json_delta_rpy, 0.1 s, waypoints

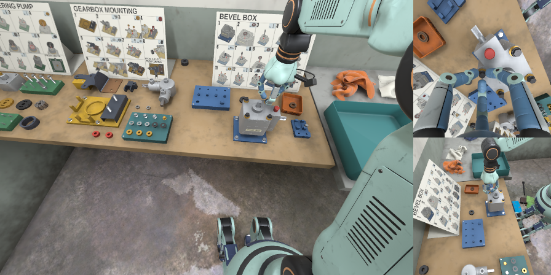R 469 -10 149, 0 0 -100, -28 96 0, 16, tips 0 -15 146, 14 8 146, -14 8 147. Camera 48 210 560, 53 0 -85, 0 -100 0

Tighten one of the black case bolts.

{"arm": {"position": {"x": 0.1, "y": 0.4, "z": -0.4}, "rotation": {"roll": 0.0, "pitch": 0.0, "yaw": 29.6}, "thumb": {"thumb_x": 0.0, "thumb_y": 0.8, "thumb_z": 0.0}, "index": {"index_x": -0.7, "index_y": -0.9, "index_z": -0.1}, "middle": {"middle_x": 1.2, "middle_y": -0.5, "middle_z": 0.0}}}
